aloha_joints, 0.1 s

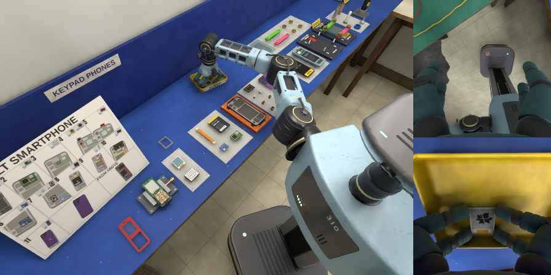R joints 104 117 -101 74 -97 89 -60, 176 -722 798, 0 0 -100, -96 -29 0, 28, tips 19 -22 109, 19 23 109, -19 22 109, -19 -22 109. L joints 157 44 -118 101 -41 104 -39, 363 193 1124, 0 0 -100, 0 -100 0, 112, tips 19 66 131, 19 -66 131, -19 -66 131, -19 66 131. Torso joints 567. Base. Camera 434 82 1600, -17 -53 -83, -96 28 2
[2.747, 0.763, -2.068, 1.758, -0.723, 1.820, -0.681, 1.00, 0.019, 0.066, 0.131, 0.019, -0.066, 0.131, -0.019, -0.066, 0.131, -0.019, 0.066, 0.131, 1.821, 2.051, -1.766, 1.285, -1.692, 1.562, -1.044, 0.25, 0.019, -0.022, 0.109, 0.019, 0.023, 0.109, -0.019, 0.022, 0.109, -0.019, -0.022, 0.109, 0.567, 0.000, 0.000, 0.000]

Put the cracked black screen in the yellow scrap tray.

[2.747, 0.764, -2.068, 1.758, -0.724, 1.821, -0.681, 1.00, 0.019, 0.066, 0.131, 0.019, -0.066, 0.131, -0.019, -0.066, 0.131, -0.019, 0.066, 0.131, 1.821, 2.052, -1.765, 1.287, -1.693, 1.562, -1.044, 0.28, 0.019, -0.023, 0.109, 0.019, 0.024, 0.109, -0.019, 0.024, 0.109, -0.019, -0.023, 0.109, 0.567, 0.000, 0.000, 0.000]
